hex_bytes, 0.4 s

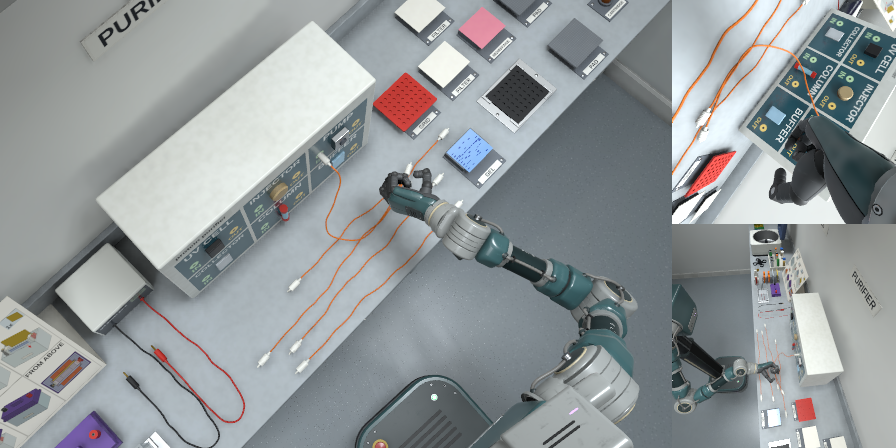R 154 1316 494, -3 32 95, -96 26 -12, 18, tips 17 23 106, 17 68 108, 6 43 74, -10 40 66, -21 39 60. Base. Camera 1483, 1 96 28, 100 -1 0

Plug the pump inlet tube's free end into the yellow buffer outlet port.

A687CBB0EA67B9DBB7DB97FC81A7FF7F77E57FB800800800800800800800800800800800800
